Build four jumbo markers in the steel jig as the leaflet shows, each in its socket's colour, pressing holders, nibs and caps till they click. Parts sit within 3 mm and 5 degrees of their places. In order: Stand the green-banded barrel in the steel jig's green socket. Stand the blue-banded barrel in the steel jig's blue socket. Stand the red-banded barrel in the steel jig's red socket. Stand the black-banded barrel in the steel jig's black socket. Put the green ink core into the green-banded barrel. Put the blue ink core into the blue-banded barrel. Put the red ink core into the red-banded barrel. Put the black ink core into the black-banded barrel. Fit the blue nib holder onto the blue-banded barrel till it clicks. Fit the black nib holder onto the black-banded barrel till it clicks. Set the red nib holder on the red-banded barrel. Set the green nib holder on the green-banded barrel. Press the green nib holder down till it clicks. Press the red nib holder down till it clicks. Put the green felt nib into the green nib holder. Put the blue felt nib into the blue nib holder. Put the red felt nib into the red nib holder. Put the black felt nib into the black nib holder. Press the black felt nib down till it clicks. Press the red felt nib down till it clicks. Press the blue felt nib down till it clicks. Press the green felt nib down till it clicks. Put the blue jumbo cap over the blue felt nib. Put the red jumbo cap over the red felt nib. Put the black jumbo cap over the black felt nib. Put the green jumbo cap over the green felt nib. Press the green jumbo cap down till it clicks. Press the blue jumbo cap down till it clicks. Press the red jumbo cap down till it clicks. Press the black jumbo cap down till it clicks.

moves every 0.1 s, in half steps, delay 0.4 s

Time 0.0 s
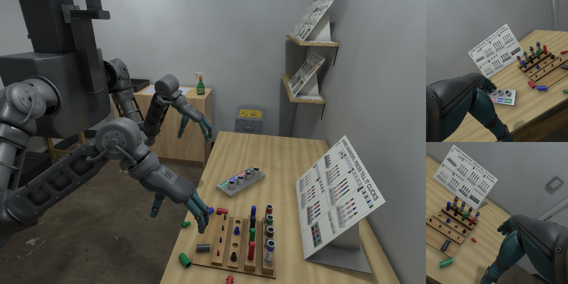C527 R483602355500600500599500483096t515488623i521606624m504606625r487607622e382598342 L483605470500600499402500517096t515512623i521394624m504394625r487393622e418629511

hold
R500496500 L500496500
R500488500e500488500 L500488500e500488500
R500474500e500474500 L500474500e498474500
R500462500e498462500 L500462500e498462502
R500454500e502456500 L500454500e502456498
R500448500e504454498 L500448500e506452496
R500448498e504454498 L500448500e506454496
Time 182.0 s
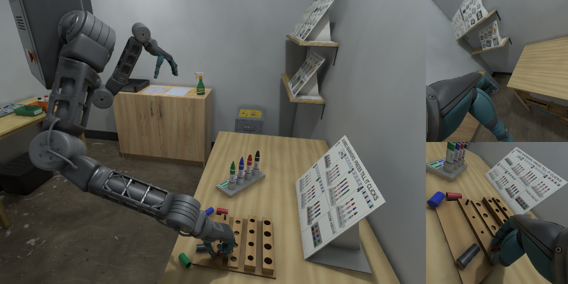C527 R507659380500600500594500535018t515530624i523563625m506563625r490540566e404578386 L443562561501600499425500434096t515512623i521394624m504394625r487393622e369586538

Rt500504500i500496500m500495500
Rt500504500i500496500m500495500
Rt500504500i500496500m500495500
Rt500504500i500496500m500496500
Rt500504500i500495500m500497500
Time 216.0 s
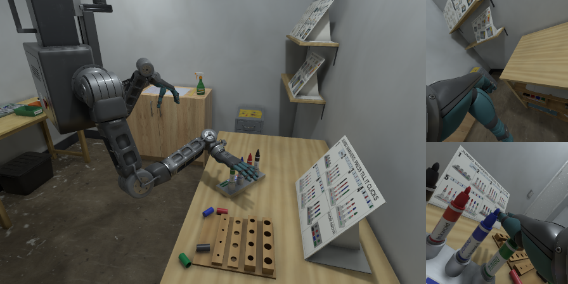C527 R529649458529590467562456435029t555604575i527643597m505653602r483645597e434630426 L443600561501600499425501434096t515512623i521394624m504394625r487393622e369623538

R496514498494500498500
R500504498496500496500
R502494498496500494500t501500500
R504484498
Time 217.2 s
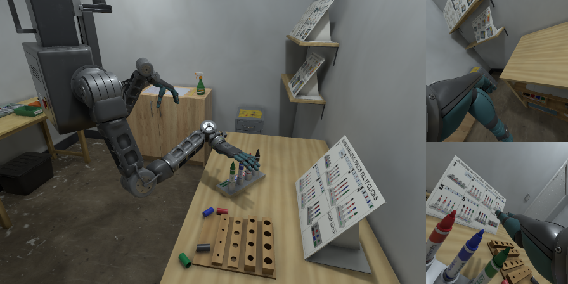C527 R530636458531589466561454435029t556604574i527643597m505653602r483645597e437629427 L443600561501600499425500434096t515512623i521394624m504394625r487393622e369623538

R500462498
R500484500
Rt500501500
R500500500
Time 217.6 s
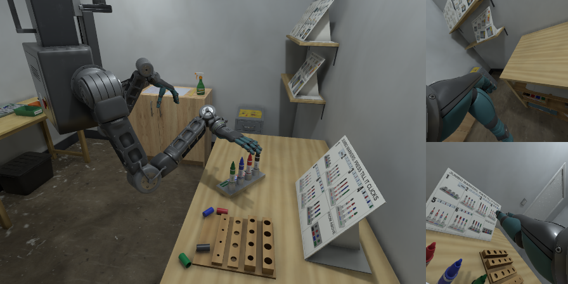C527 R530618458531589466561454435030t555604574i527643597m505653602r483645597e442628432 L443600561501600499425500434096t515512623i521394624m504394625r487393622e369623538

hold
hold
Rt501499500
hold
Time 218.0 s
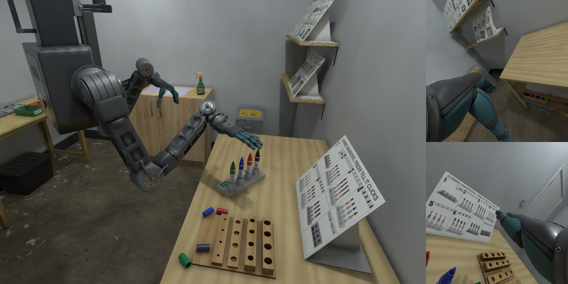C527 R530616458531589466561454435029t556604574i527643597m505653602r483645597e443627433 L443600561501600499425500434096t515512623i521394624m504394625r487393622e369623538

Rt500500501
hold
Rt510493504i498496505m500492507r500498502
Rt522468520i494484515m499456524r500481515
Rt513438538i491474521m500410509r503429520
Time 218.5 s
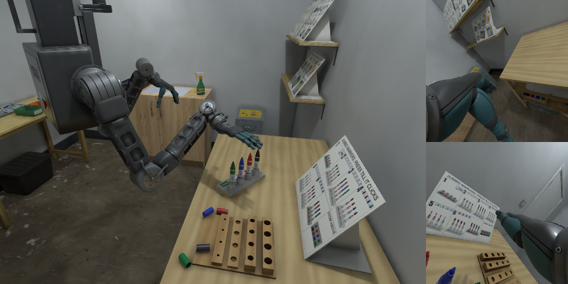C527 R530616458531589466561454435029t556604574i527643597m505653602r483645597e443627432 L443600561501600499425500434096t515512623i521394624m504394625r487393622e369623538

Rt479416544i491474518m502407469r507403486
Rt442416529i495478512m502442450r507425451
Rt451446511
Rt469472498
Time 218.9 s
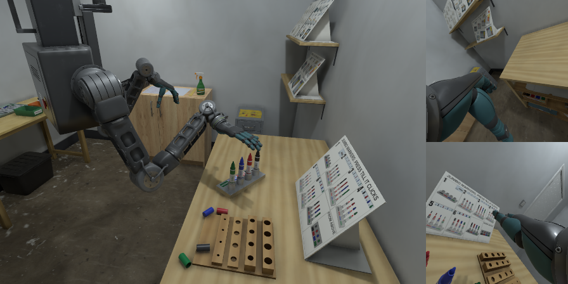C527 R530616458531589466561454435029t567594581i524637604m504638615r483639603e443627432 L443600561501600499425500434096t515512623i521394624m504394625r487393622e369623538

Rt488490497m500499496r500500494
R498498498t493505500i499494502m500500498
R490492490502500500500t497515501i500488502
R478486480506498502500t499515501i500488501
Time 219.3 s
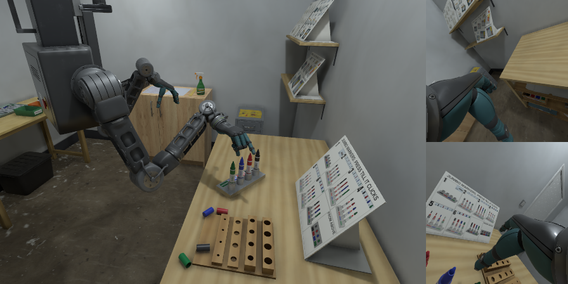C527 R530616458531589466561454435063t528498626i516608623m506544578r490540572e443627432 L443600561501600499425500434096t515512623i521394624m504394625r487393622e369623538

R467498467510498504500t500511500i500489500
R457516457512498506500t500511500i500490500
R453532451514498508500t500513500i500488500
R451540449516498508500t500512500i500489500e433510457
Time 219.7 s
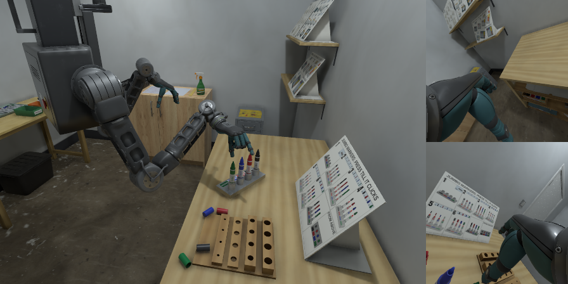C527 R529615457531589466561454435060t515497625i515599626m506544574r490540566e442628432 L443600561501600499425500434096t515512623i521394624m504394625r487393622e369623538

R451544451518498510500t500509500i500489500e427506457
R451548451518498510500t500502499i500496499
R453550451518498510500t501515497i502483497m500500498r500500498
R453552451518496510500t500502499i500495499m501500500r500500499e421490449
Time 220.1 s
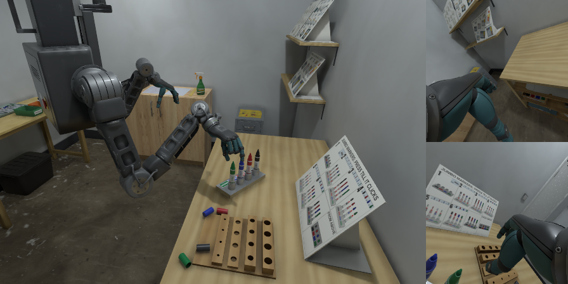C527 R521618449527593475564463433036t515513625i515584626m506544574r490540566e433630426 L443600561501600499425500434096t515512623i521394624m504394625r487393622e369623538

R455552453518496508500t501516496i501483496m500500499r500500498e433478423
R457552453518496508500t499494501i498505501m500500501r500500501e442466409
R461556459516496508500i499507502e448458409
R465556465516496508500e453452415
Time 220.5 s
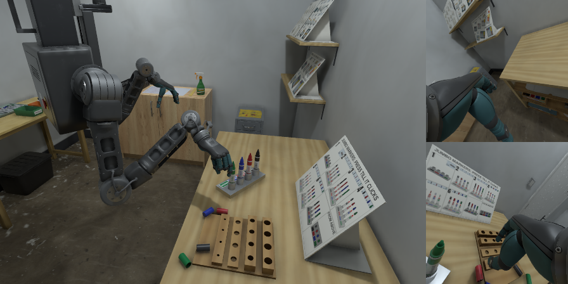C527 R511628439520597488567477430020t515523624i516572625m506544573r490540566e417630418 L443600561501600499425500434096t515512623i521394624m504394625r487393622e369623538

R472556472514498508500e463454429
R478550476510498506500e475460444
R486546486508498504500e487468454
R492540492506498502500e490480472
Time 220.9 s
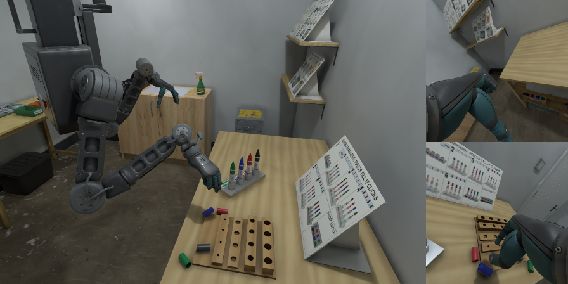C527 R501639430514599500570490430016t515525623i515568625m506544574r490540565e403624400 L443600561501600499425500434096t515512623i521394624m504394625r487393622e369623538

R496530496504500502500e492490490
R498522498
R500512500
hold
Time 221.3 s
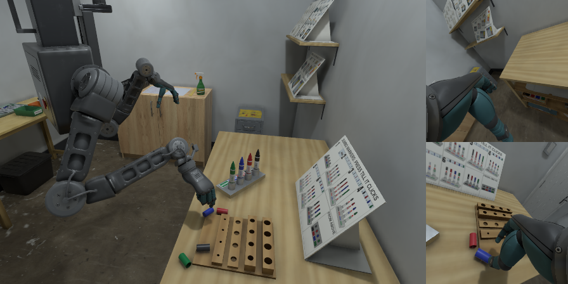C527 R496650425510599508572499430021t515521624i515572625m506544574r490540566e398616388 L443600561501600499425500434096t515512623i521394624m504394625r487393622e369624538

hold
hold
hold
R502508502
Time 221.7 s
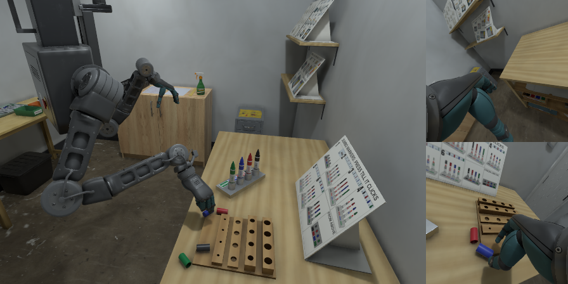C527 R495655425509599510572501430021t515521624i515572625m506544574r490540566e397614386 L443600561501600499425500434096t515512623i521394624m504394625r487393622e369623538

R504516504
R504518504
R504518504
R504520504
R504522504
R504518504
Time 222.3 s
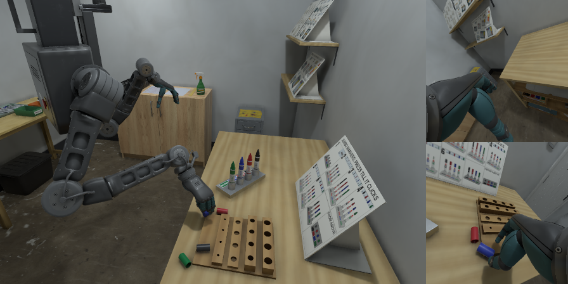C527 R496657425509599510572501430021t515521624i515572625m506544574r490540566e397615387 L443600561501600499425500434096t515512623i521394624m504394625r487393622e369623538

R502512502t501505500i500495500
R502504500500502500500
R500502500i500495500
Rt500503501i500495500
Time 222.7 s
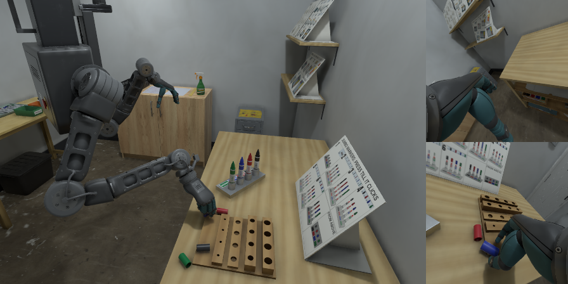C527 R497661426509599510572501430021t515521624i515572625m506544574r490540566e397616388 L443600561501600499425500434096t515512623i521394624m504394625r487393622e369623538

Ri500495500
Rt499504500i500494500
Rt500506500i501494500
Rt500502499i500498499
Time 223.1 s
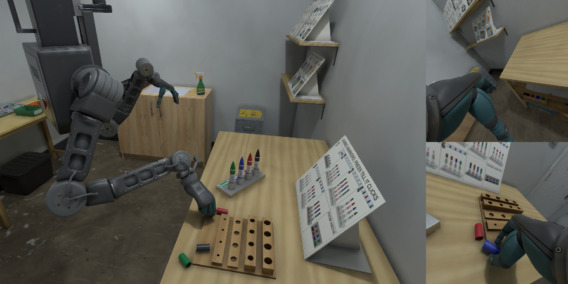C527 R497663426509599510571501430014t515526624i515567626m506543574r490540566e398616389 L443600561501600499425500434096t515512623i521394624m504394625r487393622e369623538

Rt501507498i501493498r500500499
Rt501512496i501488496m500500497r500500497
R500494500t501515496i502485495
R500470500498500502500m500500497r500500497
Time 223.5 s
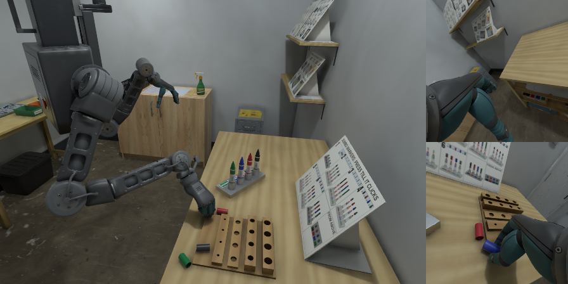C527 R497663426509599510571501430009t515528625i515562626m506543574r490540566e398616389 L443600561501600499425500434096t515512623i521394624m504394625r487393622e369623538

R502440502496498504500t502515496m500500497r500500497e524500488
R508410506486494514500m500500497e562506487
R510398510478490522500m500500497r500500497e600512494
R512418512478490522500e596510500
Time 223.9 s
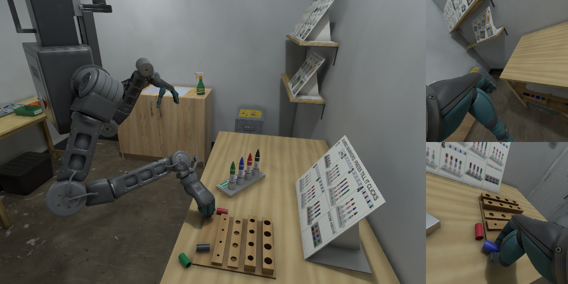C527 R497662426509599510571501430008t515530624i515561626m506544572r490540563e398616389 L443600561501600499425500434096t515512623i521394624m504394625r487393622e369623538

R508448512484492516500t501515496m500500497r500501497e574504501
R506466510486492512500e560500503
R510468508488492510500e531528545
R512468508488492510500m500500497r500501499e490566624
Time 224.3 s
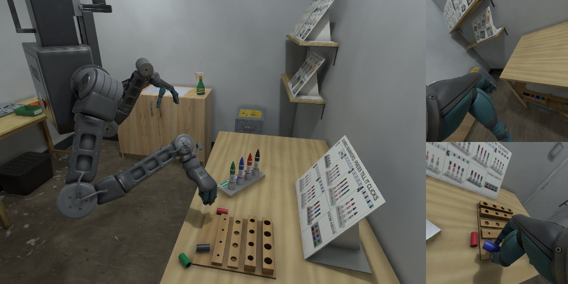C527 R498644427498600499575501433008t515530624i515561625m506544568r490540559e414618387 L443600561501600499425500434096t515512623i521394624m504394625r487393622e369624538

R504472512488494512500e479568656
R502470516486490514500e498546640
R518450522474480518500m500501499r499501499e529530647
R529432537462470523500e553516651
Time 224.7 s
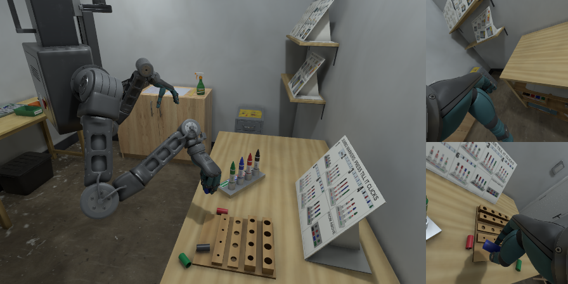C527 R499637428492599489578500437008t515530624i515561625m507544565r490541557e421620391 L443600560501600499425500434096t515512623i521394624m504394625r487393622e369624538

R533430557454460525500e566498615
R537438563452454523500e565490559
R539452561452450519500e558488515
R541464561452448513500e550490491
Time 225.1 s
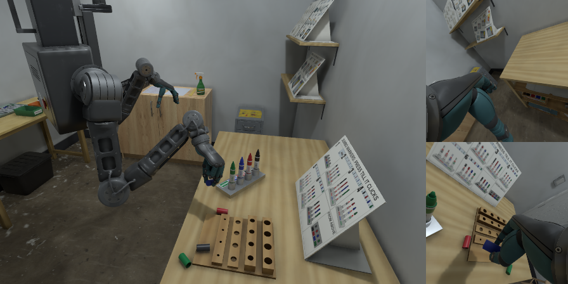C527 R502627432482595473585501447008t515530624i515561625m507545563r490543556e424632430 L443600560501600499425500434096t515512623i521394624m504394625r487393622e369624538

R539478565454446507500e536492479
R537486565456446503500
R535492563458444499500
R535494561462442495500e507498464
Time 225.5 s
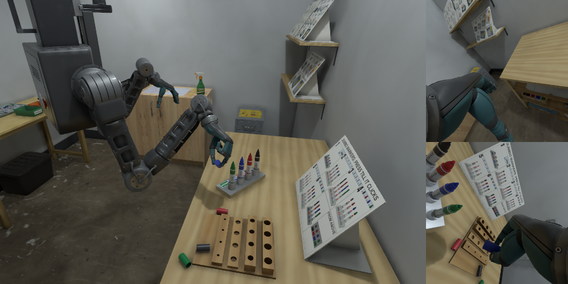C527 R509615442483579441596501473008t515530624i515561625m507545562r489543556e434630438 L443600561501600500425500434096t515512623i521394624m504394625r487393622e369623538

R535496559464440491500e499498458
R535500559466440489500
R539506559468438485500
R541516559472438482500
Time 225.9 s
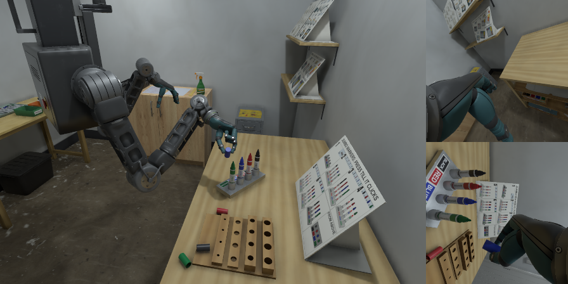C527 R518610455510555417599501512008t515530624i515561625m507545562r489543556e440628432 L443600561501600500425500434096t515512623i521394624m504394625r487393622e369623538

R529536545478444482500
R516554526484454484500
R506552510490470490500
R502540502
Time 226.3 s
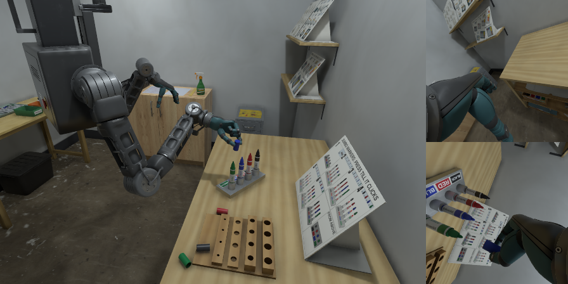C527 R526609467550530419585502552008t515530624i515561625m507545562r489543556e441627422 L443600561501600499425500434096t515512623i521394624m504394625r487393622e369623538

R502520502
R500508502
hold
hold
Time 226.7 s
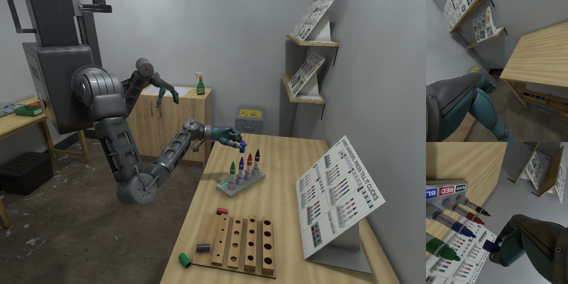C527 R531617474576513436564502576008t515530624i515561625m507545562r489543556e441624407 L443600561501600499425500434096t515512623i521394624m504394625r487393622e369623538

hold
hold
R502508498504500500500
R502516498
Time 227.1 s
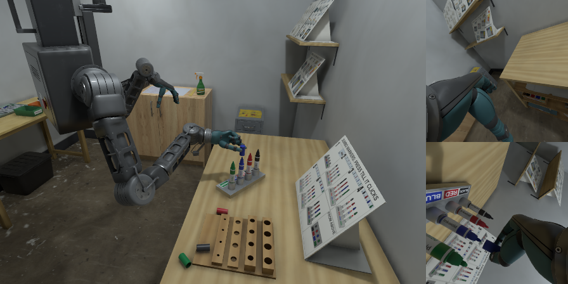C527 R532620475576513437564501577008t515530624i515561625m507545562r489543556e440624406 L443600561501600499425500434096t515512623i521394624m504394625r487393622e369623538

R502520498502500498500
R500520500
R500524500
R500530500
R500528500
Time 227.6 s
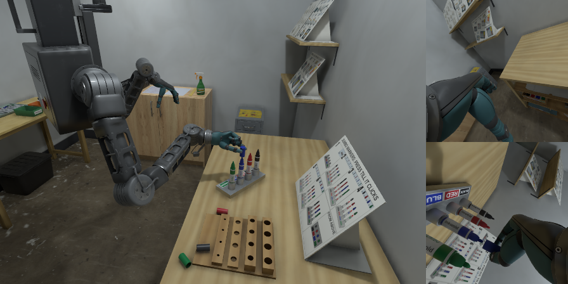C527 R532621474576514437564500577008t515530624i515561625m507545562r489543556e440624406 L443600561501600499425500434096t515512623i521394624m504394625r487393622e369623538

R500524502
R500516502
R500510500
hold
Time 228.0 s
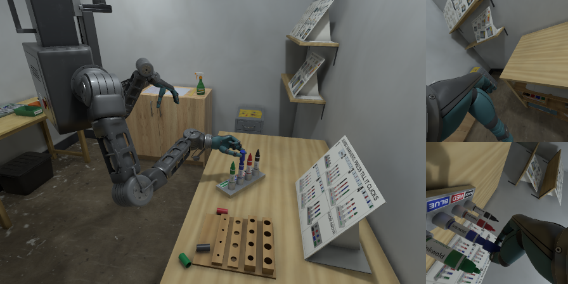C527 R532627474576514437564499577008t515530624i515561625m507545562r489543556e438624406 L443600561501600499425500434096t515512623i521394624m504394625r487393622e369623538

hold
hold
hold
hold
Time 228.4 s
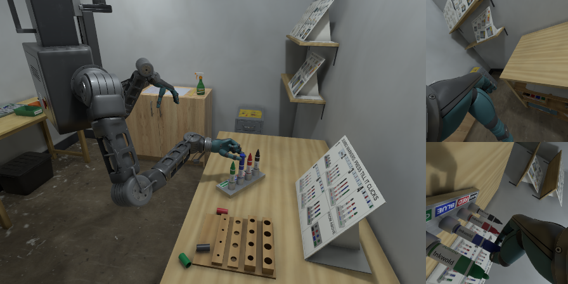C527 R532630475577514437564499577008t515530624i515561625m507545562r489543556e438624406 L443600561501600499425500434096t515512623i521394624m504394625r487393622e369623538

Rt501507498i501492498
Rt501500500i500499500
Rt500498500i500502500
Rt500496500i500504500
Rt500491500i500510500m500500502r500499502
Rt501493500m500497504r501498506
Rt501497500m500499506r501497507
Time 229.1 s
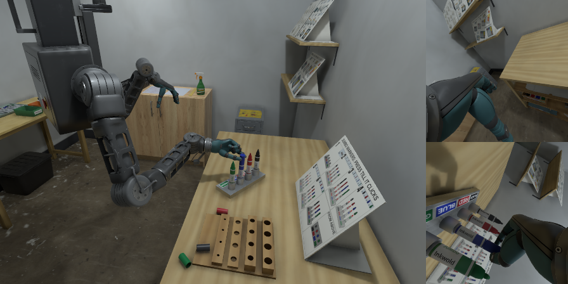C527 R532630475577514437564499577010t514528625i515562626m507545562r489543556e438624406 L443600561501600499425500434096t515512623i521394624m504394625r487393622e369623538

Rm500500506r500498506
Rm500500506r500500504
Ri500499500m500500505r500500503
R500484500e508496496
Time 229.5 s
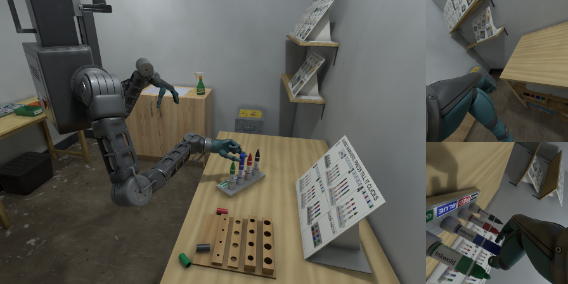C527 R532630475577514437564499577022t515521624i515572626m507543567r490541561e438624406 L443600561501600499425500434096t515512623i521394624m504394625r487393622e369623538

R500454500e514494496
R498432484510506508500
R489430456526520526500m500500501
R479448432539526541500t500503500i500495499
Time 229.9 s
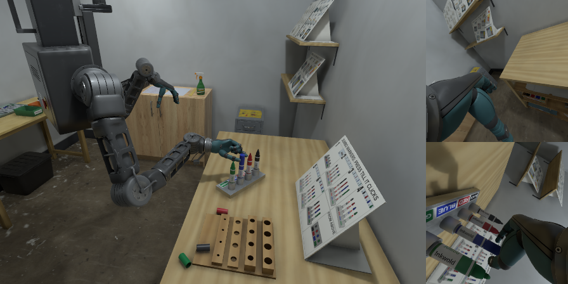C527 R532630475576514437564499577021t515521624i515572626m507543573r490540565e438624406 L443600561501600499425500434096t515512623i521394624m504394625r487393622e369623538

R475476418545526547500t500511498i501488497m500500499r500500498
R475502414547520549500t500504499i500495499m499500500r500501500
R477514416549512551500t500499500i500503500r500500501
R479522422549504551500i499506501m500500501
